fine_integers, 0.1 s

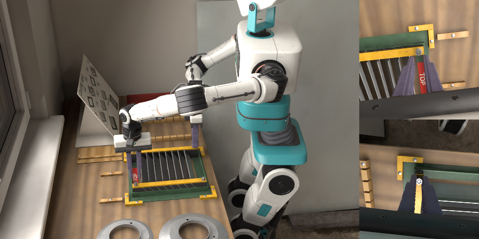R 299 12 70, 0 -1 -100, -11 99 -1, 12. L 514 257 93, 0 0 -100, 98 21 0, 19. Base. Camera 267 1573 1135, 5 -85 -52, -100 -6 -1
29915,1207,6982,-1691,31362,-97,1204,51364,25660,9255,19688,24471,34,1854,0,0,0

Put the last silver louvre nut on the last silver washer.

29999,1267,6982,5815,30880,-98,46,51368,25671,9205,19694,24467,28,1854,-2,0,2
